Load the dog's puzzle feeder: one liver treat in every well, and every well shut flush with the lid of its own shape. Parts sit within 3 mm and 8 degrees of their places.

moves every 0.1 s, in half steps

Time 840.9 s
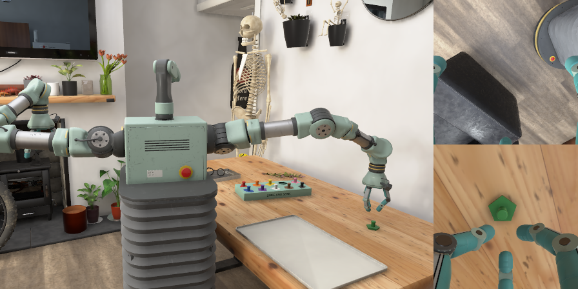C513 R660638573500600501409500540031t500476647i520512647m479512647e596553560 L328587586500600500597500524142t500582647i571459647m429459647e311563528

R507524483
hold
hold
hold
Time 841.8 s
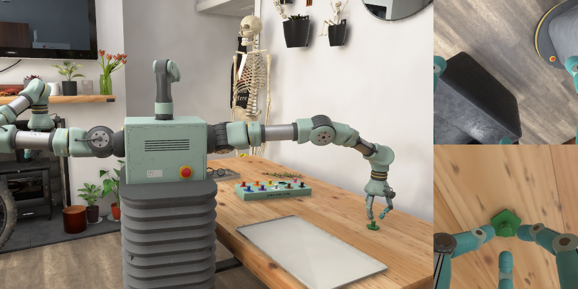C513 R661645571500600500408500538031t500476647i520512647m479512647e597558560 L328587586500600500597500524142t500582647i571459647m429459647e311563528

R498546498
R500532498
R498516500
hold
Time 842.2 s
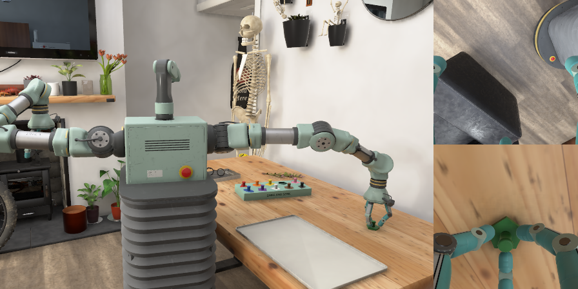C513 R661652571500600500408500538031t500476647i520512647m479512647e597564561 L328587586500600500597500524142t500582647i571459647m429459647e311563528

hold
R500498498
hold
hold
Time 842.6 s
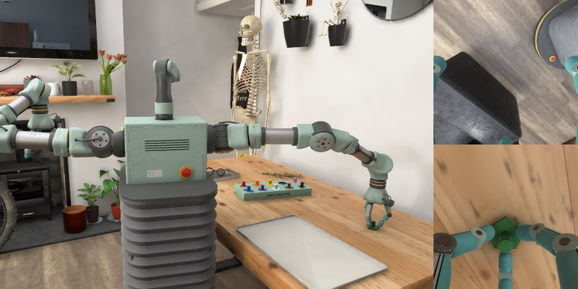C513 R660652571500600500408500538031t500476647i520512647m479512647e597564561 L328587586500600500597500524142t500582647i571459647m429459647e311563528

R500498498500498500500t500505500i496498500m504498500
R499496496500496500500
Rt500506500i495497500m505497500
Rt500505500i495497500m505497500
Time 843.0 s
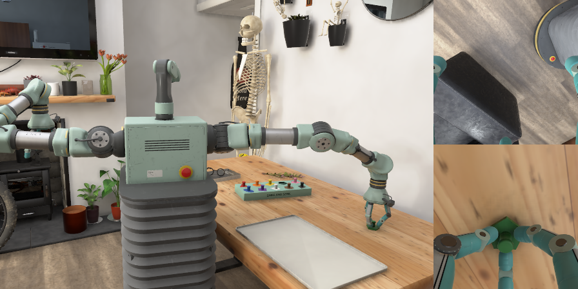C513 R661652571500600499407500537022t500481647i517510647m483510647e597564561 L328587586500600500597500524142t500582647i571459647m429459647e311563528

Rt500505500i495497500m505497500
R500496498t500505500i495497500m505497500
R500484500502502500500t500505500i495497500m505497500
R498468500502504500500t500501500i495497500m501499500
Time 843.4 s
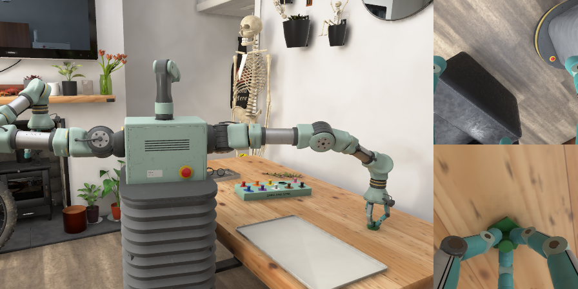C513 R661652571500600500407500537012t500486647i512507647m487508648e597564561 L328587586500600500597500524142t500582647i571459647m429459647e311563528

R492438510t500511494i486492491m514492491
R480416526t500522486i473485479m527484479
R464412551500498500500t500524484i472484476m530484476
R446424576t500522487i474485479m528484479
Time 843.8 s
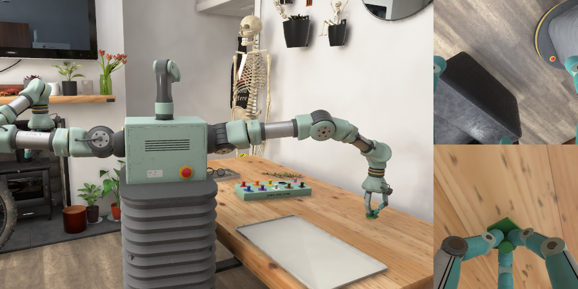C513 R658640575501600500408501538008t500488646i509506646m488507646e596551561 L329587586500600500597500524142t500582647i571459647m429459647e311563528

R435446594t500524485i472483476m531483475e481420518
R431462603500498502500t500526483i469481472m534481471e482436523
R429478606t500527481i468480469m535480469
R429488608502496502500t500522486i473483477m530483476
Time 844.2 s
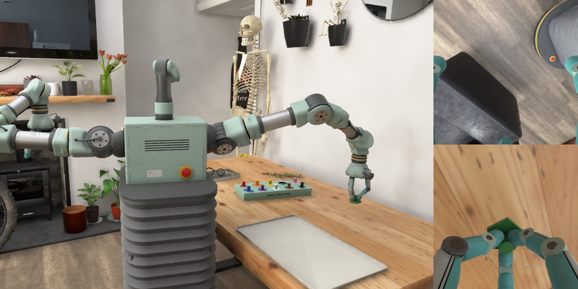C513 R646632593500600499407501537008t500489646i509506646m488507646e592538565 L328587586500600500597500524142t500582647i571459647m429459647e311563528

R429494606t500519488i476486481m526485480
R427496606502496500500
R427496606
R427498606
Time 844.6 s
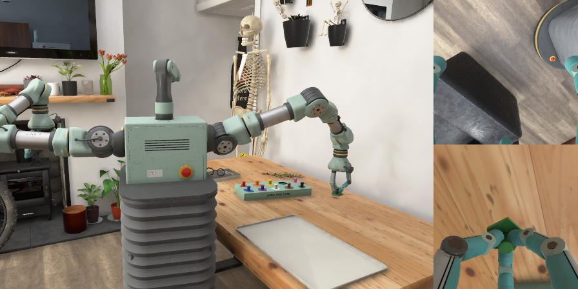C513 R634632612501600500406501535008t500488646i509506646m488506646e590533573 L328587586500600500597500524142t500582647i571459647m429459647e311563528

R427498608500498502500e495502552
R427498606
R427498608500496502500
R429496606
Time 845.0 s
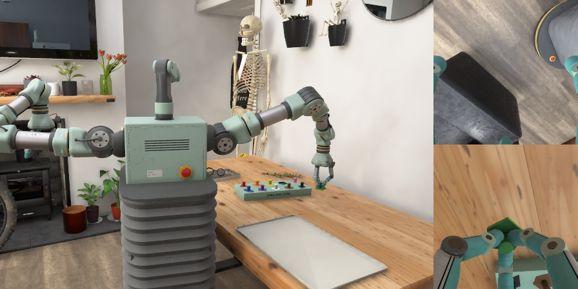C513 R623632629500600499406500534008t500488646i509506646m488506646e589533583 L328587586500600500597500524142t500582647i571459647m429459647e311563528

R429498606502498500500
R429498606502498500500
R429498606
R427498608502498500500
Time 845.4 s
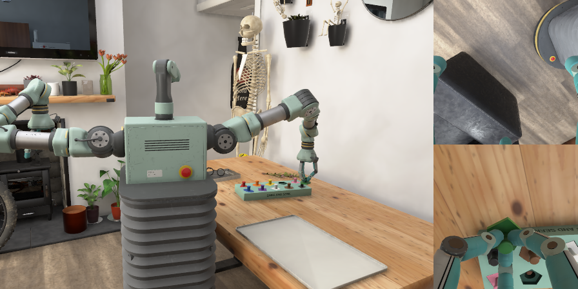C513 R609632651500600499405500532008t500488646i509506646m488507646e588537594 L328587586500600500597500524142t500582647i571459647m429459647e311563528

R429498608502498500500
R429500608
R433504603502498502500t500522487i473484478m530484477
R435510594502498502500t500525484i470482474m532482473
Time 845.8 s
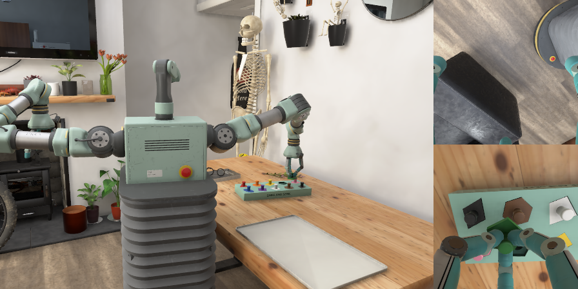C513 R597632670501600499405501531008t500488646i509506646m488507646e584542609 L328587586500600500597500524142t500582647i571459647m429459647e311563528

R449516570t500527482i468480470m535480469
R467516544
R485510521
R493502507i468481470
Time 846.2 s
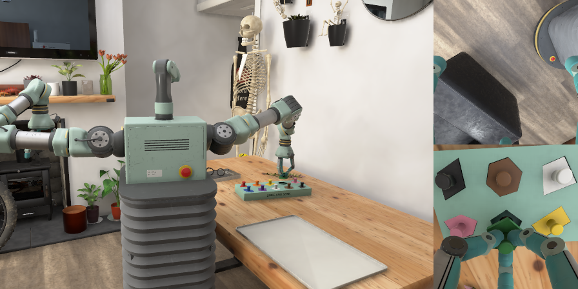C513 R590636680500600499405500531008t500489646i509506646m488507646e579544618 L328587586500600500597500524142t500582647i571459647m429459647e311563528

hold
Rt499522486i473484477m530483476
Rt499519489i477486482m526485480
Rt499519489
Rt499519489
hold
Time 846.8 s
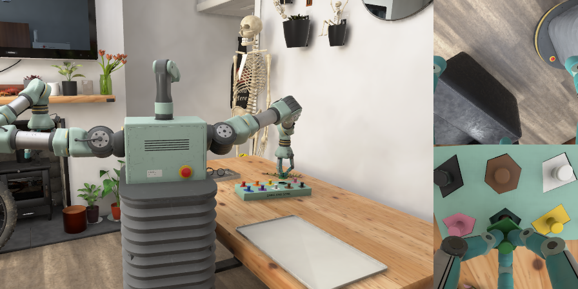C513 R590636681500600500405500531008t500488646i509506646m488507646e579544619 L328587586500600500597500524142t500582647i571459647m429459647e311563528

R501496496
hold
hold
hold
R499512496500490500500
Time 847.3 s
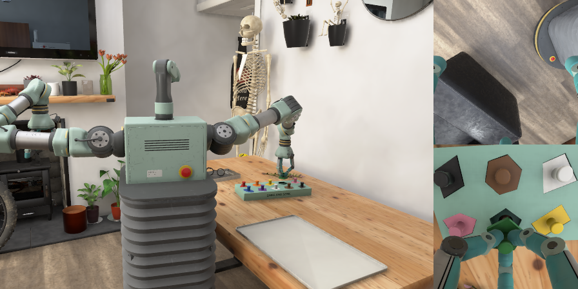C513 R590636680500600500405500531008t500488646i509506646m488507646e579544618 L328587586500600500597500524142t500582647i571459647m429459647e311563528

R499528496500484500500
R499538496500484500500
R499534496500490500500
R500526498
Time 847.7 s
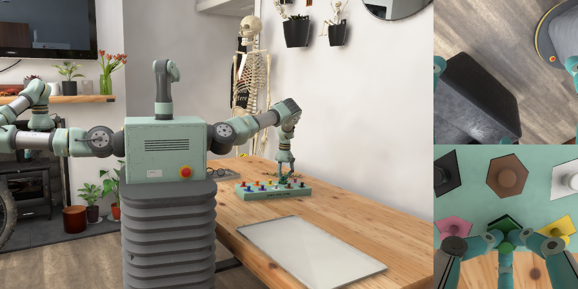C513 R590641680500600500403500523008t500488646i509506646m488507646e579548620 L328587586500600500597500524142t500582647i571459647m429459647e311563528

R500518498
R500510498
hold
hold
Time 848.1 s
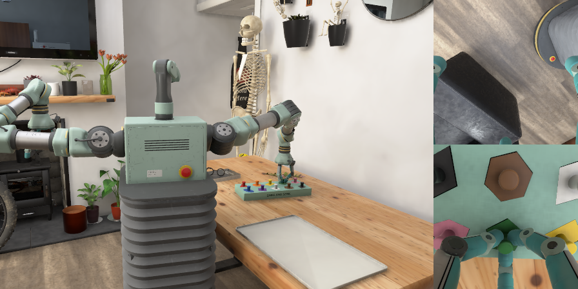C513 R590644680500600500402500522008t500488646i509506646m488507646e579549621 L328587586500600500597500524142t500582647i571459647m429459647e311563528

hold
R500498498t500510495i487492492m515492492
Rt500501500i499500500m501500500
Rt500499500i501501500m499501500
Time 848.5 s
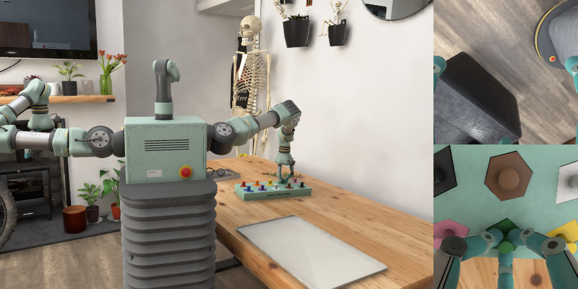C513 R590644680500600500402500522012t500486647i511507647m487507647e579549620 L328587586500600500597500524142t500582647i571459647m429459647e311563528

Rt500498500i502501500m498501500
Rt500497499i503502499m497501499
Rt500492500i508504500m494504500
Rt500483500i515509500m486508500
R500494498t500479500i519511500m483510500
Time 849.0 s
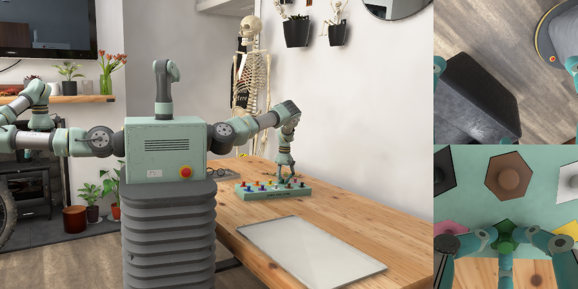C513 R590644680500600500402500522022t500481646i516509646m483510646e579549621 L328587586500600500597500524142t500582647i571459647m429459647e311563528

R499482496
R499466496t500492500i509505500
R499434496
R501408492
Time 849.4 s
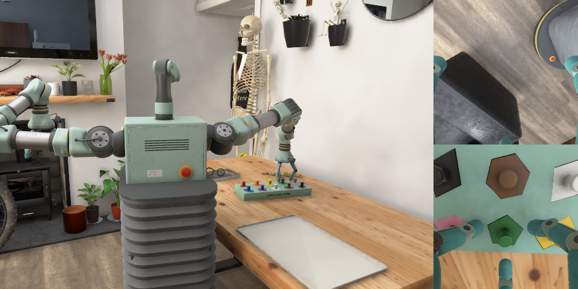C513 R590640680500600500402500522059t500462646i532519646m468518646e579546619 L328587586500600500597500524142t500582647i571459647m429459647e311563528

R503390473
R505392448
R511408421
R514426402
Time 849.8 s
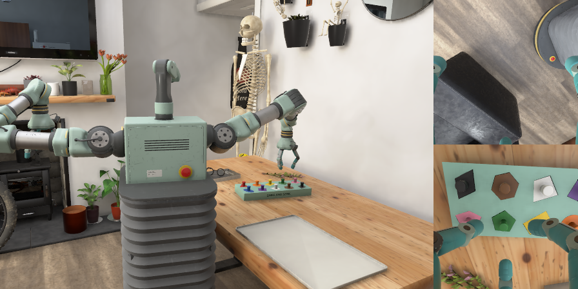C513 R591621673500600501402500522059t500462646i533519646m467519646e582535608 L328587586500600500597500524142t500582647i571459647m429459647e311563528

R517450385
R517464377
R517478375
R516486382
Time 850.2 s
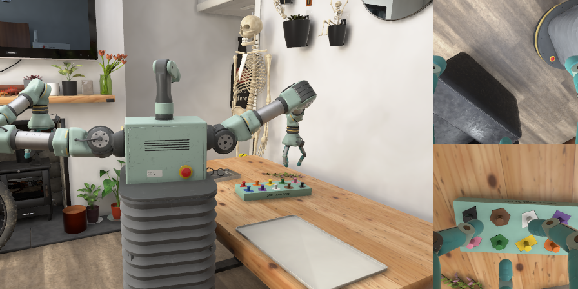C513 R593614653500600501402500522059t500462646i533519646m467519646e585526589 L328587586500600500597500524142t500582647i571459647m429459647e311563528

R512492405
R509496434
R504498465
hold
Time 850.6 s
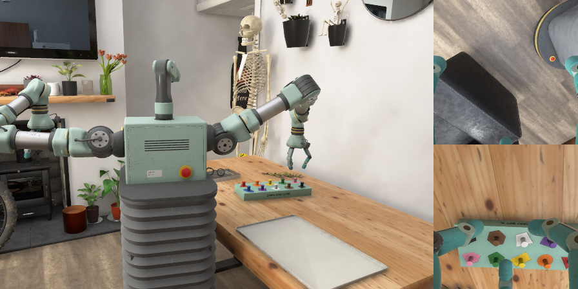C513 R595613640500600500402500522059t500462646i533519646m467519646e584522578 L328587586500600500597500524142t500582647i571459647m429459647e311563528

R501498496
hold
hold
hold
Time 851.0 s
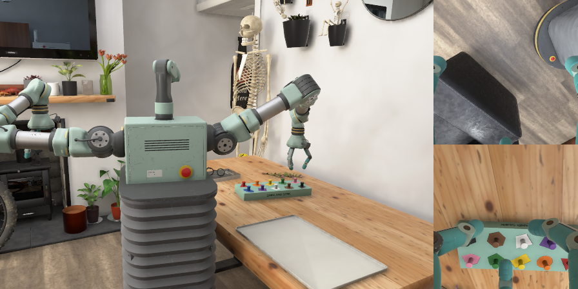C513 R595613639500600500402500522059t500462646i533519646m467519646e584522578 L328587586500600500597500524142t500582647i571459647m429459647e311563528

hold
hold
hold
hold
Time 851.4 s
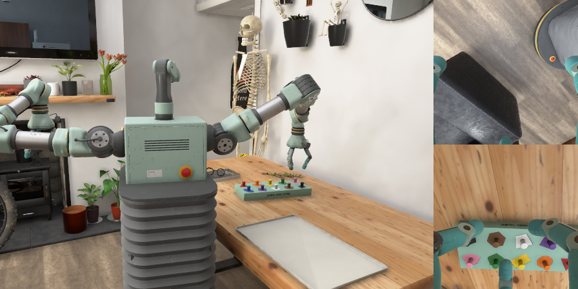C513 R595613639500600500402500522059t500462646i533519646m467519646e584522578 L328587586500600500597500524142t500582647i571459647m429459647e311563528

hold
hold
hold
hold
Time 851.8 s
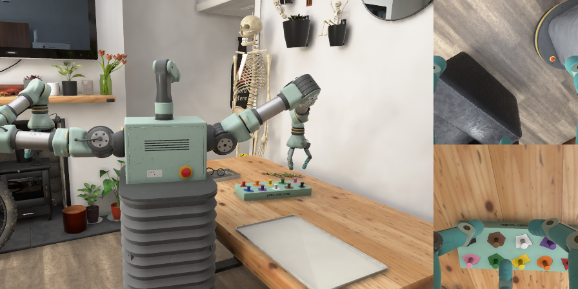C513 R595613639500600500402500522059t500462646i533519646m467519646e584522578 L328587586500600500597500524142t500582647i571459647m429459647e311563528

done
